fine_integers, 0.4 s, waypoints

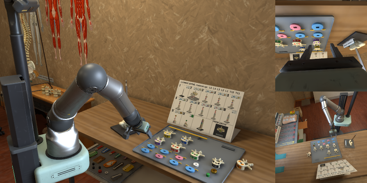R 444 -71 102, 56 27 -79, -43 90 0, 63. Base. Camera -198 -1058 754, 49 81 -33, 85 -52 -1
44369,-7136,10155,-5504,24247,1903,6274,0,0,0

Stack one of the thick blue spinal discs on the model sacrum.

44188,-8198,10155,-4666,24383,1644,6322,-13,10,2
